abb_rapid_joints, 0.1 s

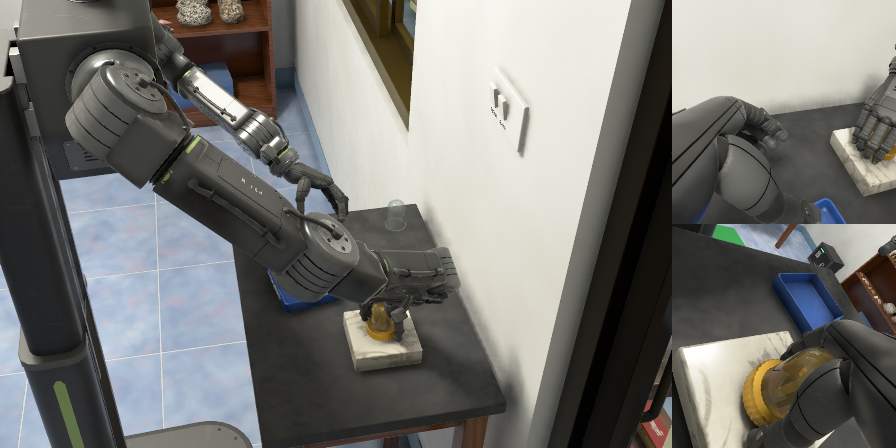R joints 49 24 -83 50 106 -65 -110, 454 -131 48, 0 -1 -100, -52 86 -1, 63, tips 13 2 105, 17 78 105, 3 76 105, -11 72 102, -24 75 92. L joints 10 48 -58 112 7 -25 90, 393 72 148, 0 -68 -73, -100 0 0, 62, tips 13 -2 105, 18 -76 105, 3 -77 105, -10 -77 102, -24 -79 90. Torso joints 920. Base. Camera 127 -1109 1088, 19 76 -62, 97 -24 0
T_ROB_R: MoveAbsJ [48.6,23.9,-83.4,50.5,106.3,-65.0,-109.8], vmax, fine, tool0;
T_ROB_R: g_MoveTo 63.0;
T_ROB_R: Set_thumb [12.8,1.5,104.5];
T_ROB_R: Set_index [17.2,77.9,105.3];
T_ROB_R: Set_middle [3.5,76.3,105.2];
T_ROB_R: Set_ring [-11.0,72.4,102.2];
T_ROB_R: Set_little [-23.5,74.9,91.6];
T_ROB_L: MoveAbsJ [10.0,47.8,-57.7,112.2,6.5,-25.4,90.0], vmax, fine, tool0;
T_ROB_L: g_MoveTo 61.8;
T_ROB_L: Set_thumb [12.7,-2.3,104.6];
T_ROB_L: Set_index [17.6,-76.3,105.5];
T_ROB_L: Set_middle [3.4,-77.1,105.2];
T_ROB_L: Set_ring [-10.4,-77.1,102.1];
T_ROB_L: Set_little [-23.6,-78.6,90.1];
Set_torso [920.2];
Set_base [0.0,0.0,0.0];

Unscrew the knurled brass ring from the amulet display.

T_ROB_R: MoveAbsJ [43.3,34.7,-81.7,68.1,101.5,-41.4,-76.7], vmax, fine, tool0;
T_ROB_R: g_MoveTo 64.5;
T_ROB_R: Set_thumb [12.7,0.9,104.5];
T_ROB_R: Set_index [17.2,77.0,105.3];
T_ROB_R: Set_middle [3.1,77.9,105.2];
T_ROB_R: Set_ring [-11.0,77.2,102.0];
T_ROB_R: Set_little [-23.2,77.7,90.9];
T_ROB_L: MoveAbsJ [10.1,47.8,-57.7,112.0,6.6,-25.3,90.0], vmax, fine, tool0;
T_ROB_L: g_MoveTo 61.9;
T_ROB_L: Set_thumb [12.9,-2.0,104.6];
T_ROB_L: Set_index [17.6,-76.6,105.5];
T_ROB_L: Set_middle [3.4,-76.8,105.2];
T_ROB_L: Set_ring [-10.5,-76.9,102.2];
Set_base [0.0,0.1,0.0];
